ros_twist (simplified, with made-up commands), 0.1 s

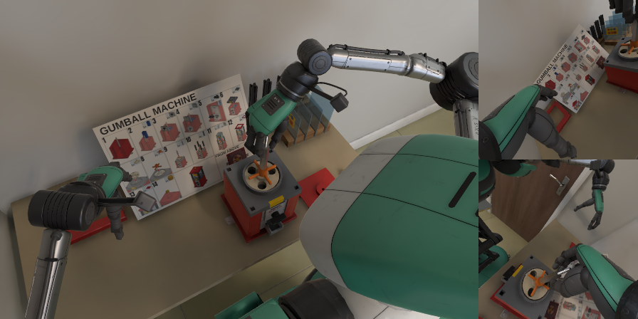R 411 -28 307, -1 1 -100, -6 100 1, 18, tips 15 31 125, 23 65 126, 6 63 126, -10 40 66, -22 39 59. L 431 300 316, 0 0 -100, -91 42 0, 96, tips 15 16 121, 21 -108 123, 4 -110 123, -13 -111 119, -28 -108 100. Base. Camera 58 255 925, 48 -29 -83, -50 -86 1

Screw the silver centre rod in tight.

right_twist: {linear: {x: -0.006, y: 0.007, z: 0.000}, angular: {x: -0.04, y: -0.04, z: -0.49}}
right_gripper: {position: 0.009}
right_thumb: {thumb_x: 0.001, thumb_y: 0.024, thumb_z: 0.001}
right_index: {index_x: 0.000, index_y: -0.034, index_z: 0.006}
right_middle: {middle_x: 0.000, middle_y: -0.049, middle_z: -0.001}
right_ring: {ring_x: 0.000, ring_y: 0.000, ring_z: 0.000}
right_little: {little_x: 0.000, little_y: 0.000, little_z: 0.000}
left_twist: {linear: {x: 0.000, y: 0.000, z: 0.000}, angular: {x: 0.00, y: 0.00, z: 0.00}}
left_gripper: {position: 0.096}
left_thumb: {thumb_x: 0.000, thumb_y: 0.000, thumb_z: 0.000}
left_index: {index_x: 0.000, index_y: 0.000, index_z: 0.000}
left_middle: {middle_x: 0.000, middle_y: 0.000, middle_z: 0.000}
left_ring: {ring_x: 0.000, ring_y: 0.000, ring_z: 0.000}
left_little: {little_x: 0.000, little_y: 0.000, little_z: 0.000}
cmd_vel: {linear: {x: 0.000, y: 0.000}, angular: {z: 0.00}}
